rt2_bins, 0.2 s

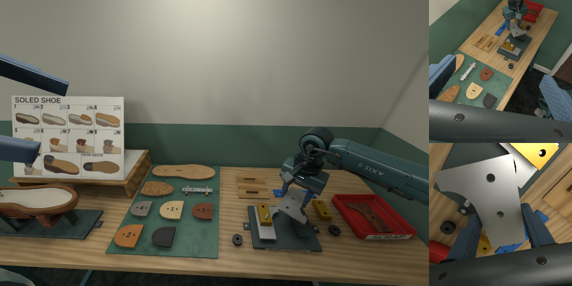R 506 -156 112, 2 -1 -100, 51 86 1, 52. L 245 237 466, 56 -61 -56, -82 -53 -23, 110. Base. Camera 117 18 532, 83 17 -54, 21 -98 0

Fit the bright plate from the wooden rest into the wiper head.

0 123 123 128 130 128 47 158 128 128 128 128 128 128 0 128 128 128
